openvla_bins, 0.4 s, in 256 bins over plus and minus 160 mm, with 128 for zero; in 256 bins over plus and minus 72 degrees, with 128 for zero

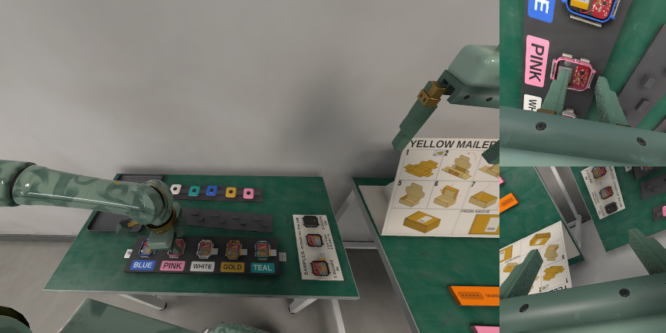R 282 -27 275, 0 68 74, -98 -16 15, 110. L -207 213 551, 0 68 73, -2 -73 68, 34. Base. Camera 584, 0 -68 -74

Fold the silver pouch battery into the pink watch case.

128 128 128 128 128 128 255 128 123 122 128 128 128 78 128 128 128
